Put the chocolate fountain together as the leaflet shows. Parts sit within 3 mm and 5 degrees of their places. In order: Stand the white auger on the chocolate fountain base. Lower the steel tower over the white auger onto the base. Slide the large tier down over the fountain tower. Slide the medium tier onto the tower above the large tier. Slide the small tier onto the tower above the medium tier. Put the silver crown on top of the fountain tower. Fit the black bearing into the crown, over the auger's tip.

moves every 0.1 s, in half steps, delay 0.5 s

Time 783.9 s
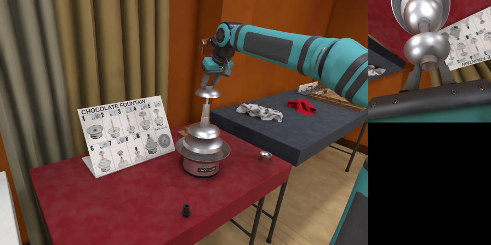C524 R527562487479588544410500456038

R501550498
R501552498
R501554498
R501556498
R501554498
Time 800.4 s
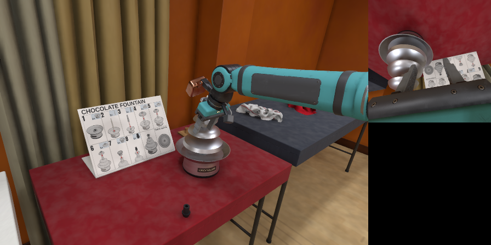C524 R520595445475591532422501438058

R476606414500484500500
R478600422500486500500
R481592433500488500500
R485582450497490501500
R488574465
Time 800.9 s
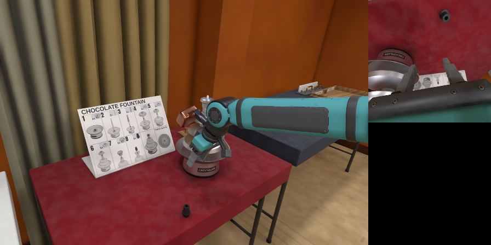C524 R515617427472592528430500428058

R491562479497494501500
R494550490
R498530496500498500500
R499516497
hold
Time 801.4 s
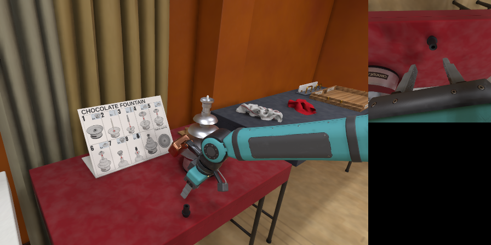C524 R511637412470592525437501422058

hold
hold
R499506502
R496516502
R496522502
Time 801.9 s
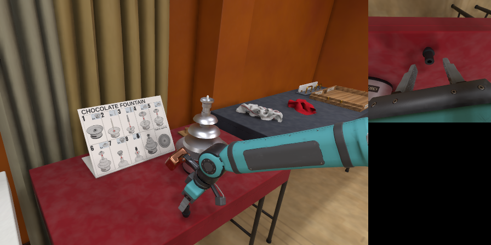C524 R509647410469592523439500421058

R495522501
R497514501
hold
hold
hold
hold
